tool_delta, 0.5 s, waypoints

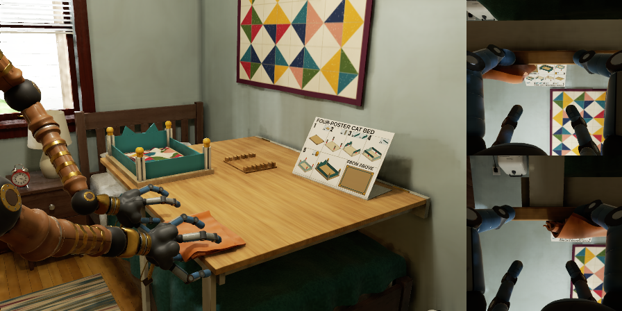R -82 605 1055, 80 34 50, -17 -66 73, 124, tips 0 -72 179, 72 0 179, 0 72 178, -72 0 178. L -230 604 1298, 80 34 49, -58 66 48, 124, tips 0 72 179, 72 0 179, 0 -72 179, -72 0 179. Base. Camera 645, 0 29 96, 100 -2 0

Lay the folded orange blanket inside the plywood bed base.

R505501500500500500488t500506500i494500500m500494500r506500500 L505499500500500500488t500494500i494500500m500506500r506500500 B500500500
